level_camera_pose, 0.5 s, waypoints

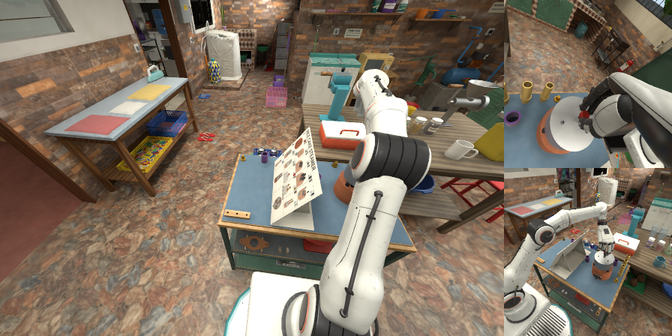R 520 467 534, 0 100 -1, 67 -1 -74, 16, tips 21 46 176, 34 82 178, 9 84 178, -14 61 79, -31 59 73. Base. Camera 730, 0 71 71, 100 0 0
R630617384500600499567499426016t500500500i500500500m500500500r500500500l500500500 B500500500

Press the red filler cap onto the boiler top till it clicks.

R630619384501600501567501426001t502517495i498491497m500492497l501500501
